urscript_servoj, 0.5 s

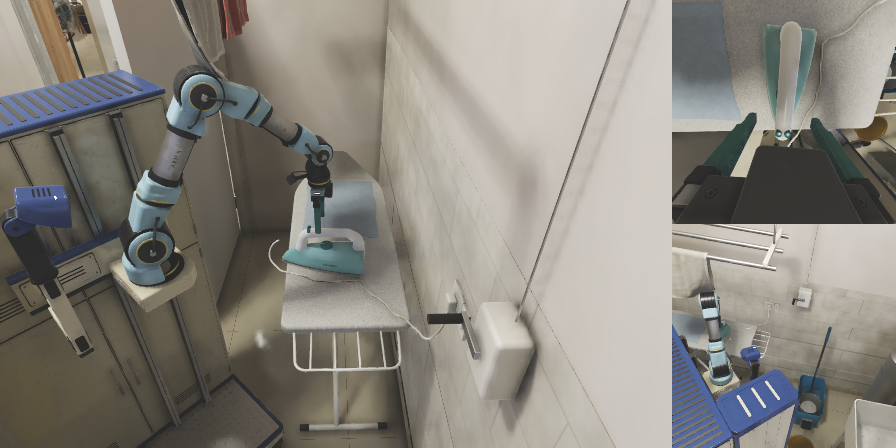R joints 15 25 -5 108 3 48 30, 625 -290 1052, -1 0 -100, -78 -62 0, 80. Torso joints 740. Camera -132 -1097 1846, 58 56 -59, 69 -72 -1
servoj([0.2581, 0.4323, -0.0941, 1.8863, 0.0530, 0.8309, 0.5192])
rq_move(0)
set_torso([0.740])

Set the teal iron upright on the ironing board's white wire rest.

servoj([0.2810, 0.5507, -0.0833, 1.8900, 0.0661, 0.7106, 0.4881])
